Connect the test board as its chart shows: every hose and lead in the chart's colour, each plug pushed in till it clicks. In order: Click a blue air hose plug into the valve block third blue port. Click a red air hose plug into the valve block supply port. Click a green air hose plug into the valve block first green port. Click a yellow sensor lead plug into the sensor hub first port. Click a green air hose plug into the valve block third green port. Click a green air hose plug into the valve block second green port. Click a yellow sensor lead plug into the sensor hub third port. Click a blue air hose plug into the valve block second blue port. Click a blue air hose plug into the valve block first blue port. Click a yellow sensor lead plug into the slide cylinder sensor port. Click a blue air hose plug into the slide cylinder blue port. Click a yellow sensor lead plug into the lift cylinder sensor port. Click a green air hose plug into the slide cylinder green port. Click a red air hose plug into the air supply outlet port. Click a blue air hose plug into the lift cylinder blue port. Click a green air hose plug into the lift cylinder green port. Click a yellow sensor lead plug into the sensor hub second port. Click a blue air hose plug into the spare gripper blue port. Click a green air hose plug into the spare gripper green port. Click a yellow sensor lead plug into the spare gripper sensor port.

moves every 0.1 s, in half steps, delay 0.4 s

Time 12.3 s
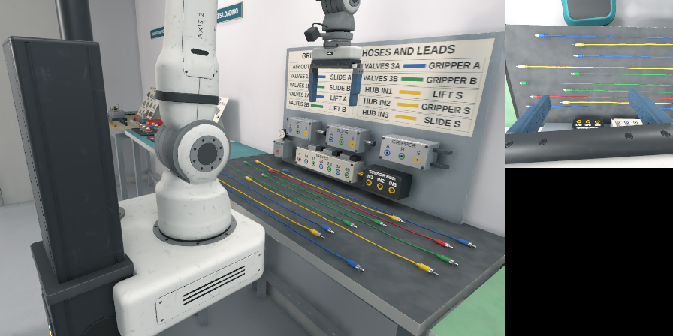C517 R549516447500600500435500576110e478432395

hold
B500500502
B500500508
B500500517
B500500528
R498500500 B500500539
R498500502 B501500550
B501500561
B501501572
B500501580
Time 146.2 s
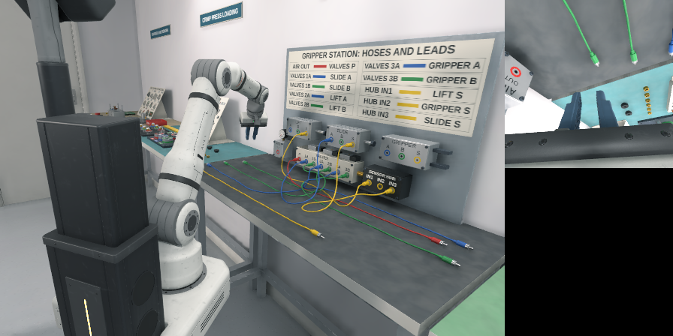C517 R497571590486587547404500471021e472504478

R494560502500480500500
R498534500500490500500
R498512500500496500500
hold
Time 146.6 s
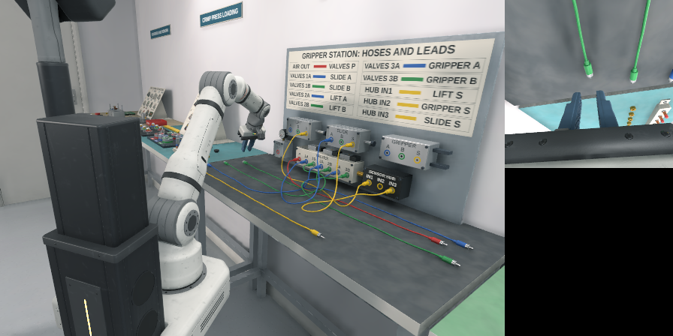C517 R493587595474587543414500448021e476512487

hold
R500516500
R500530498
R502534498
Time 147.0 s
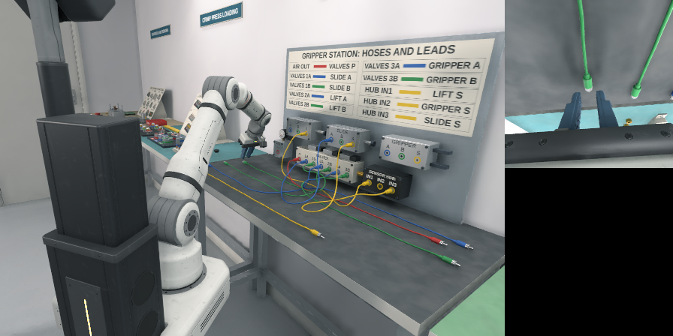C517 R493591595472587541417500444021e477514489

R502526498
R500514500
hold
hold
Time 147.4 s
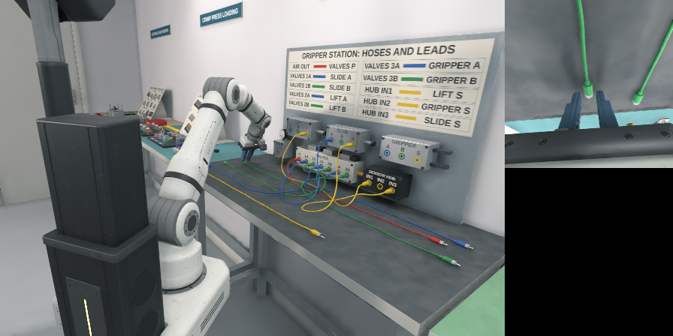C517 R493596595472587541417500444021e477515490

R500500500500498500479
hold
hold
hold
hold
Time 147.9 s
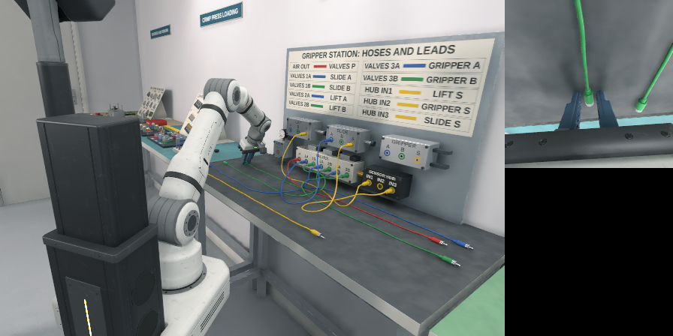C517 R493598595472587541417500444021e477516491

hold
hold
hold
R500476498500504500500
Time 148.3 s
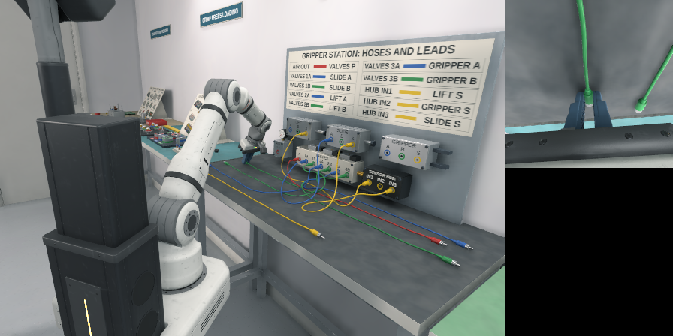C517 R493598595472587541417500444011e477516491

R504452494500506500500
R511422485500514500500
R519408477500524500500
R527402467500530500500
R534408454500534500500
R544422442500536500500
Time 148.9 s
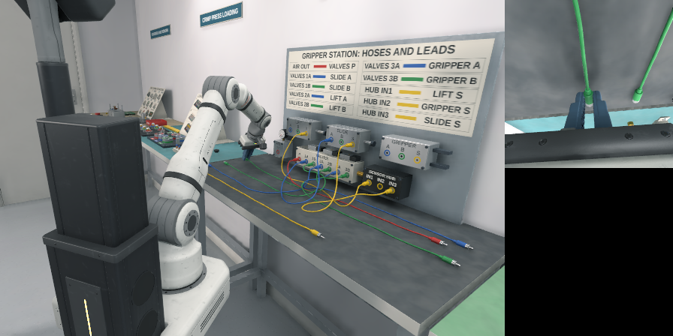C517 R494589594474587543414500448011e476512487

R549436430500536500500
R549452422500536500500
R551462420498536500500
R551470418498538500500
